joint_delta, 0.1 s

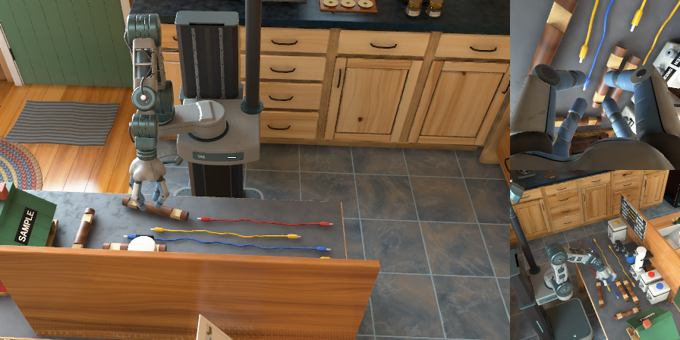R joints 78 -83 -5 138 4 28 30, 422 -158 147, 31 -4 -95, 84 -47 29, 41, tips 0 -30 158, 30 0 157, 0 30 158, -31 0 158. Torso joints 591. Base. Camera 1458 169 1401, -68 0 -73, -1 100 1

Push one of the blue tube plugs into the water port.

R572458566480482466577500t500500500i501500501m500500500r500500500 B500500500
